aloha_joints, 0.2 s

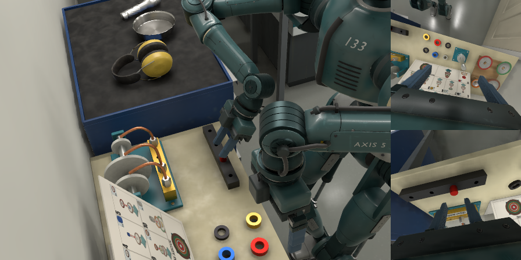R joints 87 25 -108 126 -134 86 -69, 399 -60 80, 53 -2 -85, 5 100 0, 40. L joints -29 130 38 92 125 -91 25, 441 344 339, 0 0 -100, 0 100 0, 110. Torso joints 439. Base. Camera 653 725 997, -16 -68 -71, -94 33 -10
[-0.497, 2.271, 0.666, 1.612, 2.174, -1.588, 0.444, 1.00, 1.527, 0.434, -1.894, 2.204, -2.342, 1.499, -1.202, 0.37, 0.439, 0.000, 0.000, 0.000]

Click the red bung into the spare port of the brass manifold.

[-0.497, 2.270, 0.666, 1.612, 2.174, -1.588, 0.444, 1.00, 1.482, 0.417, -1.940, 2.169, -2.408, 1.475, -1.194, 0.37, 0.439, 0.000, 0.000, 0.000]
